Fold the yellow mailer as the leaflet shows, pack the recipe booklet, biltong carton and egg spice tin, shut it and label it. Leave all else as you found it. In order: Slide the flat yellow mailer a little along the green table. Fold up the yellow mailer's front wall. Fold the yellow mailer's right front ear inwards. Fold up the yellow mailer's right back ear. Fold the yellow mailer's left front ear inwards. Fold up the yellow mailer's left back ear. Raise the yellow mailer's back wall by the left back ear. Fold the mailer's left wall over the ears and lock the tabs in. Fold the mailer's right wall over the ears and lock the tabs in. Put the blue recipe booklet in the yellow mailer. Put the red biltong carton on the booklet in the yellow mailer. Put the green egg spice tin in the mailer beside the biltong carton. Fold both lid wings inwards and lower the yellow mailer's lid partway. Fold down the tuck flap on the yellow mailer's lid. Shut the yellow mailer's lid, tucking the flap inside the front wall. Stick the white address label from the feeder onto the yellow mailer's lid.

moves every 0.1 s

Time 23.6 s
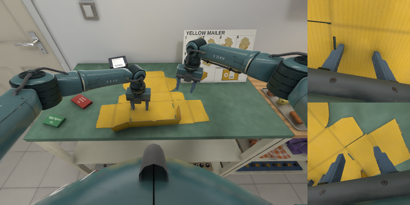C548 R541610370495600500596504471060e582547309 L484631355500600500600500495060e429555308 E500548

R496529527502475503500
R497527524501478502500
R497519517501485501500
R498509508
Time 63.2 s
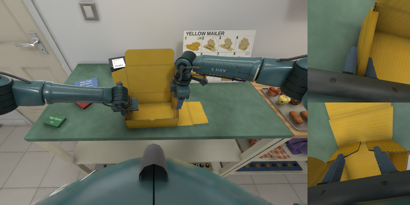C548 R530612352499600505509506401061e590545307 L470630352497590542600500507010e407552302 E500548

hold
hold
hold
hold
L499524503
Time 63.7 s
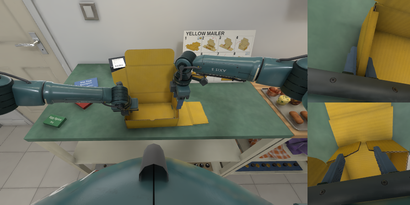C548 R530612352499600505509506401061e590545307 L470630352497591542600500507010e407552302 E500548

L499525503
hold
hold
hold
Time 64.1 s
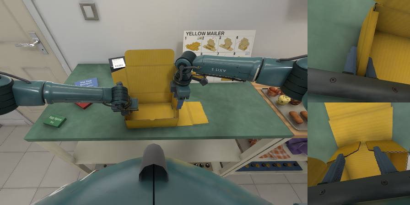C548 R530612352499600505509505401060e590545307 L470630352497591542600500507010e407552302 E500548

hold
hold
hold
hold
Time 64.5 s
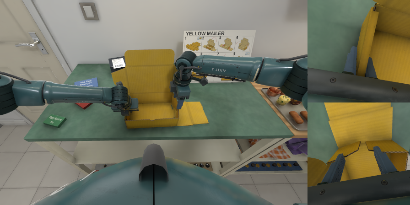C548 R530612352499600505509505401060e590545307 L470630352497591542600500507010e407552302 E500548

hold
hold
L499525503502500500490
hold
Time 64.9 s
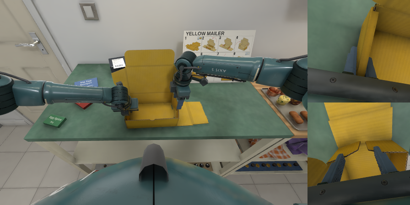C548 R530612352499600505509505401061e590545307 L470630352497591542600500507010e407552302 E500548

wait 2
R500518494
R500509494
R499500494
R498491496 L499525503
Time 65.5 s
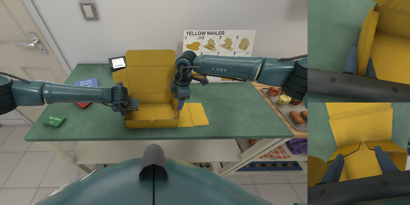C548 R530612350500600503510503401065e590544307 L470630351498591542600500504009e407552301 E500548

R503486500497493500460
R514491504499475500460
R527500505499459499460
R542503505499453499460
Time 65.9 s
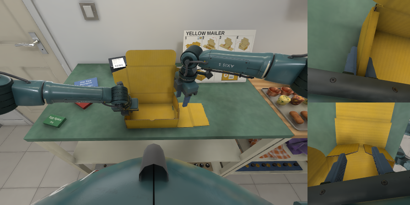C548 R536607350500600501541501409048e594542305 L470630351498591542600500504009e407552301 E500548

R552503506499452500460
R555503506499451500461
R550506506499453499500
R542513506499458499500
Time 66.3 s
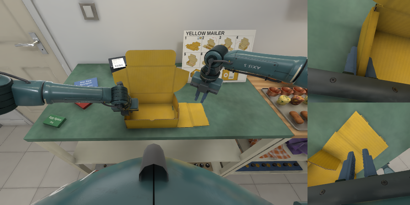C548 R557608351500600501589501455012e607542297 L470630351498591542600500504009e407552301 E500548

R536523505499464499500
R533533505499466500500
R527534504499471500500
R515522504499483500500
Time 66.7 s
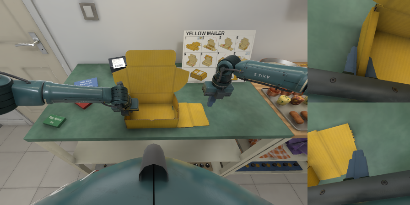C548 R571618352499600500600501501000e612546292 L470630351498591542600500504009e407552301 E500548

R504508503
hold
R499502503500500499500
hold
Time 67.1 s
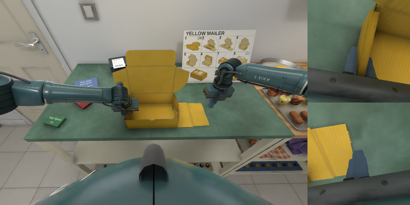C548 R573620352500600501600500507000e612547292 L470630351498591542600500504009e407552301 E500548

hold
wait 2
R499504504
hold
R500504504
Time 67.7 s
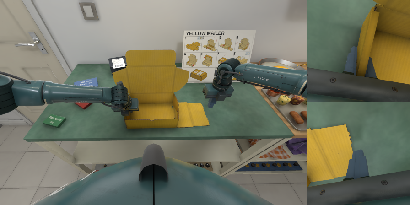C548 R572620352500600501600500507000e612547293 L470630351498591542600500504009e407552301 E500548

hold
hold
hold
R499516495499502500500
R498529488
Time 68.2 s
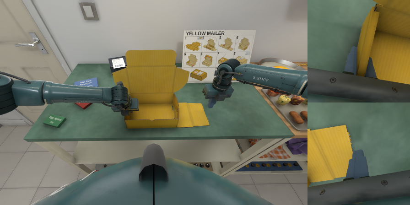C548 R572621353500600501600500506000e612548292 L470630351498591542600500504009e407552301 E500548

R498531490500502500500
R498522498
R497512502
R495506503
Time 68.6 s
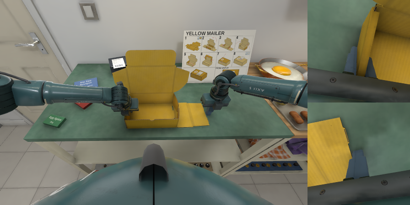C548 R572630349500600501600500504000e612551292 L470630351498591542600500504009e407552302 E500548

R493505503
R491504503499499502500
R492499503499499506500e502497499
R495494502499500510500
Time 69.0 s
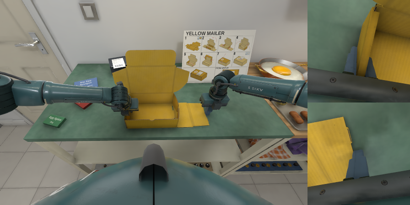C548 R570630349498600500600502504000e612551292 L470630351498591542600500504009e407552301 E500548

R494489502499500515500
R492487502498500519500
R491485502498500520500
R488484502499500520500
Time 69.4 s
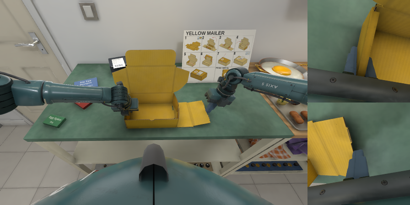C548 R569624349475597499597525503000e616551287 L470630351498591542600500504009e407552301 E500548

R485485502499499520500
R482486502499499520500
R478487501499500517500
R474490501499500512500
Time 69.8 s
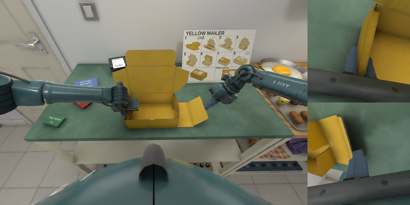C548 R563617348451587499587549503000e619552283 L470630351498591542600500504009e407552301 E500548

R472497502499499507500
R473506502
R480516502
R484522502
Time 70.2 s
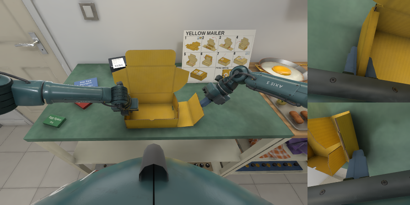C548 R554618348446584499584554504000e617555285 L470630352498591542600500505009e407552302 E500548

R491522502
R495514502
R493500502499500498500
R488486502499500496512e498487506
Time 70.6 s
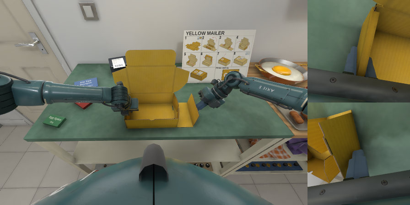C548 R551622348446584499584554504000e615556286 L470630351498591542600500504009e407552301 E500548

R484480502500500492500
R482481502500500489527
R479484501500499486500
R478486501500499484526
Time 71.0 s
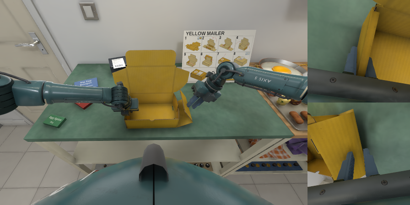C548 R546614348457590499590543504021e612550292 L470630351498591542600500505009e407552302 E500548

R478489501500499482500
R478492502500500481523
R478495502500500482500
R479498502501500483516
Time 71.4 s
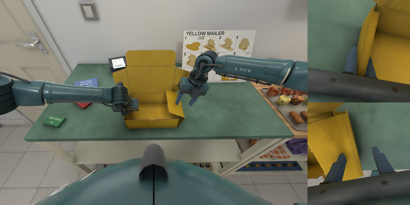C548 R535609347483599500599517504057e601543301 L470630351498591542600500505009e407552302 E500548

R484502502500500485500
R487507503501500489500
R490512505504500494500
R490514507509500498500
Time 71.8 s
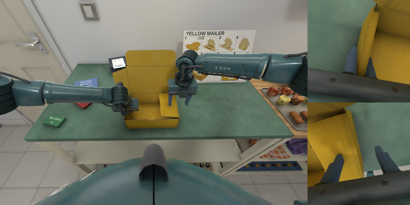C548 R530610347500600503600500504066e591541307 L470630352498591542600500505009e407552302 E500548

R491516508512500500500
R492517509512500501488
R495517509512500501500
R496516509512500501481
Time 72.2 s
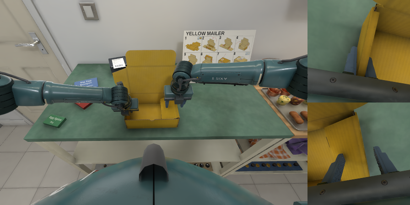C548 R526616349499598521600500504056e591543307 L470630352498591542600500505009e407552302 E500548

R498517509512500500500e502503499
R499518509512500500492
R499519509512500500500
R501518508511500501495
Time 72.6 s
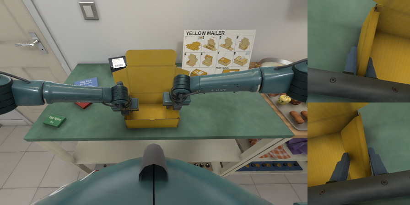C548 R525621352499592538600500504039e591545306 L470630351498591542600500505009e407552302 E500548

R502517506507499501500
R502516504502499500495
R504511503
R505505503499500500487
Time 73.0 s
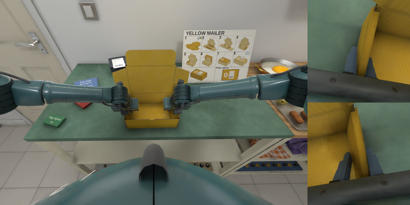C548 R526626353498589545600500505031e592548306 L470630351498591542600500505009e407552302 E500548

R507502503
R507501503
R505501503
hold
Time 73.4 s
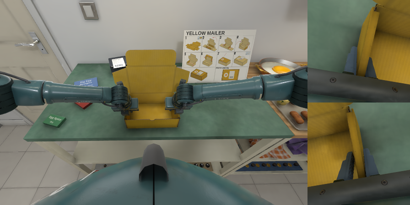C548 R528625353496590544600502504020e594548305 L470630351498591542600500505009e407552301 E500548

R504502503500500498490
R504502503500500498490
hold
R501506503499500498495
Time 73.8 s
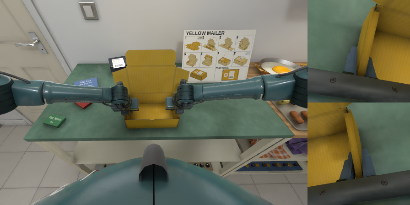C548 R528625353497589545600501504014e594548305 L470630351498591542600500505009e407552301 E500548

R501510503
R501516503499500499500
R501521503
R500521502498499499497
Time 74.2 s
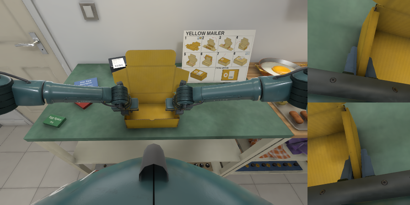C548 R528627353498589545600500503011e593549305 L470630352498591542600500505009e407552302 E500548

R500521502498499499500
hold
hold
hold
R500510502
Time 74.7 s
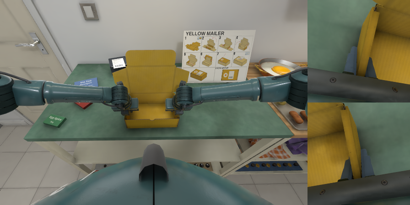C548 R528627354498589545600500504011e593549306 L470630352498591542600500505009e407552302 E500548

R500502502
R500497503
R499494503
R499494504
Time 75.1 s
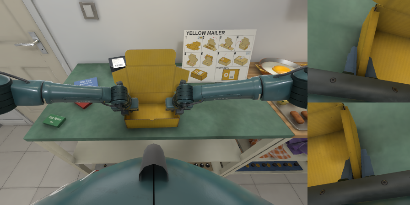C548 R529626353499590543600499503010e593548305 L470630351499591542600499505009e407552301 E500548

hold
R499499504501499501500
R500499503501499501495
R500499503501499501495
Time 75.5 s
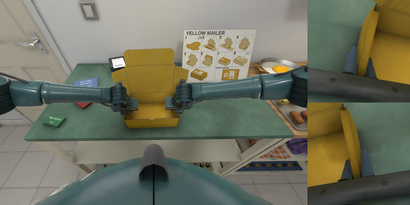C548 R529625353500590543600499503010e593548305 L470630351500591542600498505009e406552301 E500548

R500500503501499501495
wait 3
R500502502500500500500
hold
hold
R500502502
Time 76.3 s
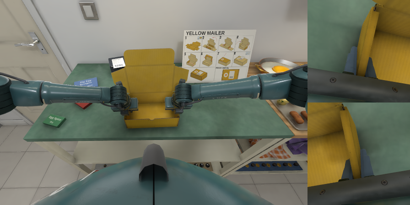C548 R529625353501590543600498503009e592548305 L470630351500591542600498505009e406552301 E500548

hold
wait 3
R500502502500500500508
hold
hold
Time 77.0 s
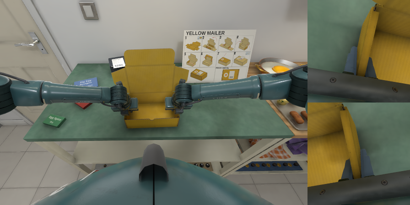C548 R529626353501590543600498503009e592548305 L470630351499591542600498505009e407552301 E500548

R499505502500499501500
R499508502501499502500
R499513502501499502500
R499515502
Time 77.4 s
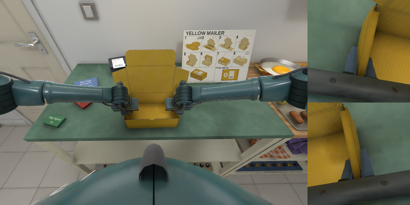C548 R529627353499589545600500503010e593549305 L470630352498591542600500505009e407552302 E500548

R499518501
R499519501
hold
hold
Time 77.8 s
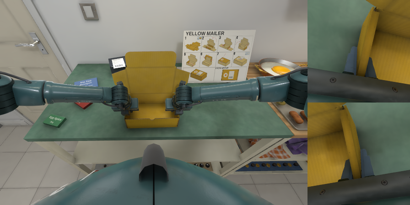C548 R529628354499590544600500503010e593550306 L470630352498591542600500505009e407552302 E500548

R499518502
hold
hold
R499508502500498501516 L497509500502498500517
R499497501499498501500 L497493497501498500500
